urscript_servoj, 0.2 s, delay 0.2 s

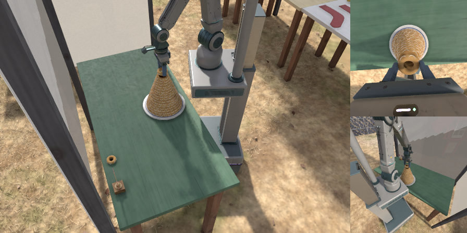R joints -33 4 -7 139 1 37 6, 330 140 269, -1 0 -100, 34 -94 -1, 58. Torso joints 583. Base. Camera 293 1309 1207, -2 -66 -75, -100 3 0
servoj([-0.5839, 0.0709, -0.1146, 2.4267, 0.0243, 0.6491, 0.0992])
rq_move(122)
set_torso([0.583])
set_base([0.000, 0.000, 0.0000])

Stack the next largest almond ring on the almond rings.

servoj([-0.5812, 0.0836, -0.1142, 2.4318, 0.0303, 0.6313, 0.0920])
rq_move(128)
set_base([0.000, 0.000, -0.0001])
